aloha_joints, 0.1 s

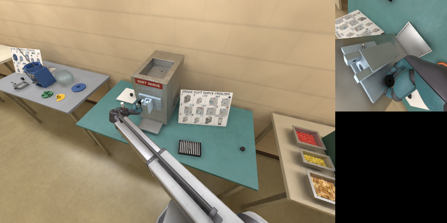R joints -63 79 297 -65 -71 -111, 605 645 268, 99 7 13, 15 -35 -92, 30, tips 15 24 122, 24 69 123, 6 69 123, -9 32 78, -18 32 70. Torso joints 704. Base. Head 21 48. Camera 26 202 961, 62 24 -75, 36 -93 0
[-1.107, 1.385, 0.297, -1.135, -1.231, -1.943, 0.32, 0.015, 0.024, 0.122, 0.024, 0.069, 0.123, 0.006, 0.069, 0.123, -0.009, 0.032, 0.078, -0.018, 0.032, 0.070, 0.704, 0.000, 0.000, 0.000, 0.370, 0.846]

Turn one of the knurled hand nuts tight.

[-1.103, 1.389, 0.290, -1.114, -1.188, -1.878, 0.30, 0.015, 0.023, 0.122, 0.024, 0.067, 0.123, 0.006, 0.066, 0.123, -0.009, 0.031, 0.077, -0.018, 0.032, 0.071, 0.704, 0.000, 0.000, 0.000, 0.370, 0.846]
